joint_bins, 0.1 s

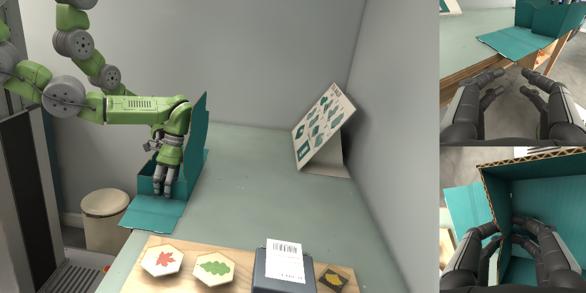R joints -25 2 46 40 32 -124 -22, 467 -74 841, -11 -27 -96, 1 96 -27, 0, tips 17 -9 145, 18 4 143, -18 1 140, -18 -12 146. L joints 66 -9 39 26 98 -115 -1, 377 328 796, 65 -66 -37, -71 -71 0, 27, tips 18 22 147, 18 -21 147, -18 -21 146, -18 21 147. Torso joints 799. Base. Camera 727 -888 1381, -11 91 -41, 99 15 7

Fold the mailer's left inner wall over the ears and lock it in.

128 128 128 128 128 128 128 0 128 128 128 128 128 128 128 128 128 128 128 128 122 122 131 132 129 133 129 56 128 128 128 128 128 128 128 128 128 128 128 128 128 128 128 128
